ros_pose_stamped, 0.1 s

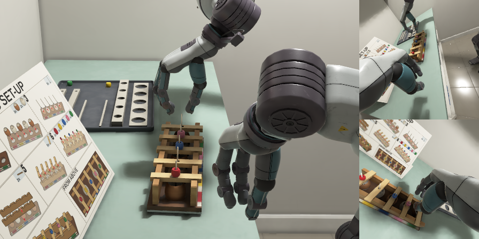R 626 -85 142, 2 -2 -100, 95 -30 2, 24, tips 22 36 153, 34 80 155, 9 80 155. L 638 350 142, 0 0 -100, -15 99 0, 20, tips 21 -38 153, 30 -78 155, 6 -78 154. Base. Camera 923 974 559, -25 -89 -38, -96 26 2
right_pose: {position: {x: 0.6261, y: -0.0847, z: 0.1419}, orientation: {x: 0.806, y: 0.591, z: 0.001, w: 0.015}}
right_gripper: {position: 0.0243}
right_thumb: {thumb_x: 0.0215, thumb_y: 0.0355, thumb_z: 0.1533}
right_index: {index_x: 0.0338, index_y: 0.0800, index_z: 0.1546}
right_middle: {middle_x: 0.0091, middle_y: 0.0804, middle_z: 0.1547}
left_pose: {position: {x: 0.6381, y: 0.3499, z: 0.1415}, orientation: {x: 0.074, y: -0.997, z: 0.002, w: 0.002}}
left_gripper: {position: 0.0197}
left_thumb: {thumb_x: 0.0212, thumb_y: -0.0379, thumb_z: 0.1530}
left_index: {index_x: 0.0298, index_y: -0.0777, index_z: 0.1546}
left_middle: {middle_x: 0.0059, middle_y: -0.0784, middle_z: 0.1541}
base: {forward: 0.0000, left: 0.0000, turn_left: 0.000}

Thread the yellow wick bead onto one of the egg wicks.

right_pose: {position: {x: 0.6311, y: -0.1198, z: 0.1538}, orientation: {x: 0.789, y: 0.614, z: -0.003, w: 0.013}}
right_gripper: {position: 0.0241}
right_thumb: {thumb_x: 0.0214, thumb_y: 0.0357, thumb_z: 0.1532}
right_index: {index_x: 0.0338, index_y: 0.0795, index_z: 0.1547}
right_middle: {middle_x: 0.0092, middle_y: 0.0810, middle_z: 0.1547}
left_pose: {position: {x: 0.6380, y: 0.3489, z: 0.1415}, orientation: {x: 0.074, y: -0.997, z: 0.001, w: 0.002}}
left_gripper: {position: 0.0202}
left_thumb: {thumb_x: 0.0210, thumb_y: -0.0379, thumb_z: 0.1530}
left_index: {index_x: 0.0298, index_y: -0.0779, index_z: 0.1547}
left_middle: {middle_x: 0.0060, middle_y: -0.0785, middle_z: 0.1541}
